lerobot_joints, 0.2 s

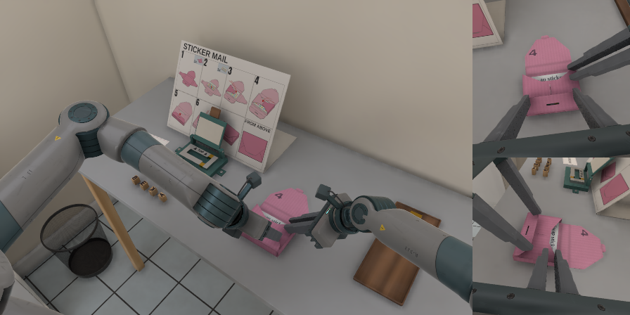R joints 95 64 -114 112 -64 32 -44, 582 -222 38, 22 67 -71, 95 -31 0, 13. L joints 93 1 -102 110 58 -79 96, 551 -148 47, 47 -16 -87, -32 -95 0, 88. Torso joints 615. Camera 34 -343 845, 65 30 -70, 33 -94 -10
{"right_j1.pos": 94.7, "right_j2.pos": 63.6, "right_j3.pos": -113.8, "right_j4.pos": 111.7, "right_j5.pos": -64.5, "right_j6.pos": 32.5, "right_j7.pos": -44.1, "right_grip.pos": 10, "left_j1.pos": 92.9, "left_j2.pos": 1.2, "left_j3.pos": -102.0, "left_j4.pos": 109.7, "left_j5.pos": 58.2, "left_j6.pos": -79.5, "left_j7.pos": 96.0, "left_grip.pos": 69, "t1.pos": 615.3}

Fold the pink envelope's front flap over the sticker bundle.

{"right_j1.pos": 94.6, "right_j2.pos": 63.2, "right_j3.pos": -114.2, "right_j4.pos": 111.4, "right_j5.pos": -64.9, "right_j6.pos": 32.6, "right_j7.pos": -43.9, "right_grip.pos": 10, "left_j1.pos": 91.3, "left_j2.pos": 0.8, "left_j3.pos": -105.9, "left_j4.pos": 116.0, "left_j5.pos": 44.2, "left_j6.pos": -83.1, "left_j7.pos": 105.2, "left_grip.pos": 69, "t1.pos": 614.8}
